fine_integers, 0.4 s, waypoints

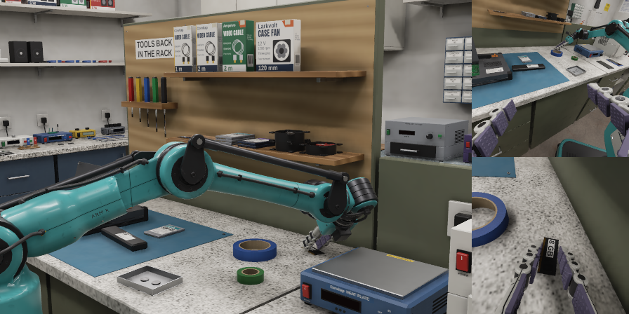R 530 -784 20, 69 29 -66, 39 -92 0, 29. L 442 110 200, 16 -93 -33, -89 -28 36, 116. Camera -830 -598 471, 99 1 -16, 1 -100 -1
52986,-78434,2046,-26673,-5393,-12061,2932,44155,10992,20012,17588,-9772,8917,11600

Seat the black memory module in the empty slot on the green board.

53018,-78439,2511,-26678,-5358,-12059,0,44166,10998,20004,17583,-9773,8930,11599
